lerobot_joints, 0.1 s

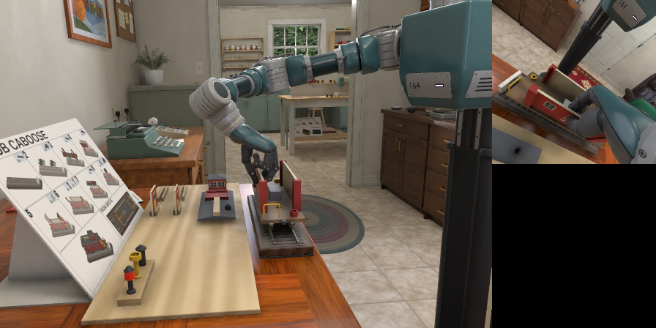R joints 79 27 -90 74 114 -101 -116, 487 -93 118, -2 -1 -100, -97 26 2, 1, tips 15 37 124, 26 54 126, 6 54 125, -10 40 59, -21 38 54. Torso joints 674. Base. Camera 764 716 358, -28 -93 -23, -96 29 -3
{"j1.pos": 78.7, "j2.pos": 27.5, "j3.pos": -90.2, "j4.pos": 74.1, "j5.pos": 114.4, "j6.pos": -101.4, "j7.pos": -116.2, "grip.pos": 2, "thumb_x.pos": 15.5, "thumb_y.pos": 37.3, "thumb_z.pos": 124.0, "index_x.pos": 25.5, "index_y.pos": 53.5, "index_z.pos": 125.6, "middle_x.pos": 6.3, "middle_y.pos": 54.0, "middle_z.pos": 124.7, "ring_x.pos": -9.5, "ring_y.pos": 39.9, "ring_z.pos": 59.0, "little_x.pos": -20.8, "little_y.pos": 38.0, "little_z.pos": 54.0, "t1.pos": 673.7, "forward.pos": 0.0, "left.pos": 0.0, "turn_left.pos": 0.0}

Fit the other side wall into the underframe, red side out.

{"j1.pos": 78.7, "j2.pos": 27.5, "j3.pos": -90.3, "j4.pos": 74.1, "j5.pos": 114.4, "j6.pos": -101.4, "j7.pos": -116.2, "grip.pos": 4, "thumb_x.pos": 15.5, "thumb_y.pos": 35.3, "thumb_z.pos": 124.0, "index_x.pos": 25.5, "index_y.pos": 55.5, "index_z.pos": 125.6, "middle_x.pos": 6.3, "middle_y.pos": 56.0, "middle_z.pos": 124.7, "ring_x.pos": -9.7, "ring_y.pos": 40.1, "ring_z.pos": 58.7, "little_x.pos": -19.1, "little_y.pos": 38.0, "little_z.pos": 54.0, "t1.pos": 673.7, "forward.pos": 0.1, "left.pos": 0.0, "turn_left.pos": 0.0}
